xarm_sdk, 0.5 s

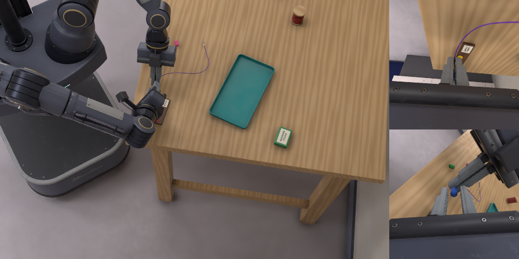R 370 286 887, -68 53 -50, 2 70 72, 22. L 345 305 876, 39 -31 -87, 61 79 0, 3. Camera 1112 -21 2438, -33 21 -92, 50 87 1
right.set_servo_cartesian([369.6, 286.2, 887.3, 125.0, -28.9, -146.7])
right.set_gripper_position(169)
left.set_servo_cartesian([345.4, 305.1, 875.8, -179.8, 29.9, 142.3])
left.set_gripper_position(20)

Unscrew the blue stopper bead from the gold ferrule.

right.set_servo_cartesian([369.0, 285.9, 886.8, 197.7, -58.3, -238.4])
left.set_servo_cartesian([345.5, 305.1, 875.8, -179.9, 29.8, 142.4])
left.set_gripper_position(2)
